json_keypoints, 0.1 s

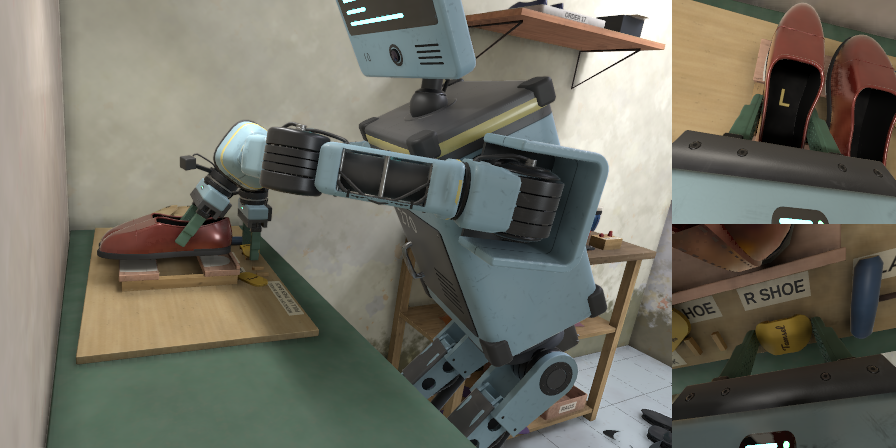R 421 -276 32, 0 0 -100, 20 -98 0, 67. L 573 -131 110, 56 11 -82, 20 -98 0, 52. Base. Camera 485 849 423, -23 -94 -26, -97 21 11
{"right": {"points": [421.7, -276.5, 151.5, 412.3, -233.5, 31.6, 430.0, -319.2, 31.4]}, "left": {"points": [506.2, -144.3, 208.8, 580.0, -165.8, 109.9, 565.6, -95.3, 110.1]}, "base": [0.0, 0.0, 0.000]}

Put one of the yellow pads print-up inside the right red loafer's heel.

{"right": {"points": [421.4, -276.2, 151.8, 412.2, -233.2, 31.9, 429.9, -318.7, 31.6]}, "left": {"points": [506.1, -146.3, 206.9, 579.8, -165.2, 108.4, 566.7, -100.3, 108.3]}, "base": [0.0, 0.1, 0.000]}
